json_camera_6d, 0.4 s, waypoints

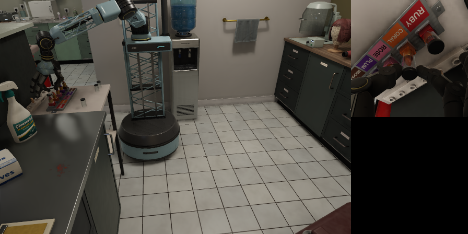R -722 -171 1367, -18 80 57, -63 35 -69, 21, tips 0 -24 176, 30 95 176, 0 21 178, -30 94 176. Base. Camera 1486, -2 -87 -50
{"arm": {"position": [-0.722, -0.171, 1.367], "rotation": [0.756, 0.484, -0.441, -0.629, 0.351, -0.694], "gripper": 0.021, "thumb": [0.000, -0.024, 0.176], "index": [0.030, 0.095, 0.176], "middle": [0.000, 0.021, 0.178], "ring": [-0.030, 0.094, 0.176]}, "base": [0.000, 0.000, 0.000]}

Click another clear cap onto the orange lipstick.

{"arm": {"position": [-0.721, -0.158, 1.374], "rotation": [0.756, 0.483, -0.441, -0.629, 0.351, -0.694], "gripper": 0.006, "thumb": [0.000, -0.013, 0.172], "index": [0.030, 0.095, 0.176], "middle": [0.000, 0.004, 0.172], "ring": [-0.030, 0.094, 0.177]}, "base": [0.000, 0.000, 0.000]}
